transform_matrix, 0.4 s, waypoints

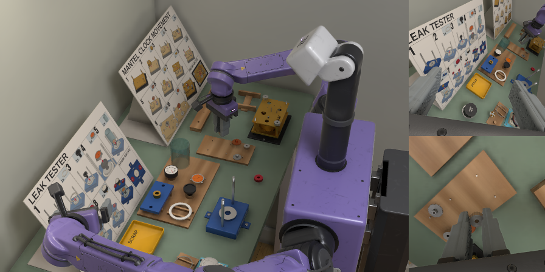R 398 -453 72, 0 0 -100, 81 -58 0, 18. L 563 193 343, 19 -85 -50, -94 -30 16, 94. Base. Camera 51 1129 1461, 19 -73 -66, -97 -24 0
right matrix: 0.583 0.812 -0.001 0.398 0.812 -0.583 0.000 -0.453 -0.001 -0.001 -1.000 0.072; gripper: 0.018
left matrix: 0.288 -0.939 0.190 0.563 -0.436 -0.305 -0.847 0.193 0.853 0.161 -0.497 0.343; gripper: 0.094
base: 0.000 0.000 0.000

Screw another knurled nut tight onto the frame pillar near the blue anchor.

right matrix: 0.380 0.925 -0.002 0.354 0.925 -0.380 0.006 -0.499 0.005 -0.004 -1.000 0.127; gripper: 0.000
left matrix: 0.287 -0.939 0.190 0.563 -0.436 -0.305 -0.847 0.193 0.853 0.161 -0.497 0.343
